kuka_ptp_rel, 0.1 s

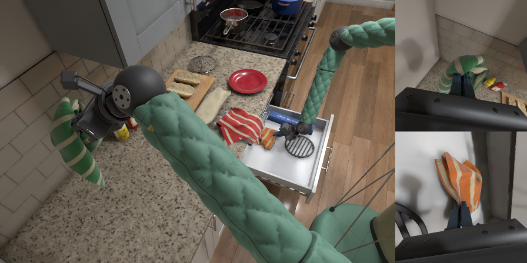R joints 29 57 -103 83 -29 -51 52, 478 -552 43, 65 -28 -70, 65 -27 71, 4. L joints 84 30 -60 75 47 -64 33, 1112 177 982, 84 -14 -53, -16 -99 0, 4. Torso joints 865. Base. Camera 796 518 1366, 11 -64 -76, -99 -7 -8

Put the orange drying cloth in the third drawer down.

R: PTP_REL {A1 0.00, A2 0.11, A3 -0.07, A4 0.08, A5 0.43, A6 0.45, A7 -0.26}
R: GRIP(1.2)
L: GRIP(1.0)
